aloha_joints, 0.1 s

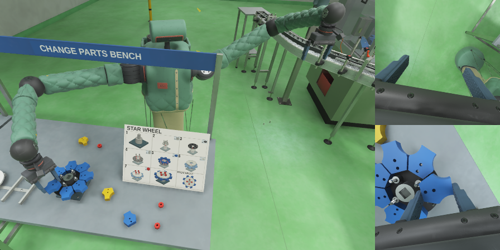R joints 103 73 -102 95 -82 81 -30, 766 -575 121, 11 13 -98, 77 -63 0, 57. L joints 35 119 -11 98 119 -112 2, 418 737 515, 0 0 -100, 0 -100 0, 110. Torso joints 582. Base. Camera 1390 -73 970, -74 12 -66, 14 99 3
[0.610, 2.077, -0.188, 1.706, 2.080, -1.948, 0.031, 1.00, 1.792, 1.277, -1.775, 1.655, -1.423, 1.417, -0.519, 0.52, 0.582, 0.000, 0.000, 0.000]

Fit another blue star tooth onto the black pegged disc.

[0.611, 2.077, -0.188, 1.706, 2.080, -1.948, 0.031, 1.00, 1.784, 1.276, -1.776, 1.649, -1.424, 1.411, -0.533, 0.43, 0.582, 0.000, 0.000, 0.000]
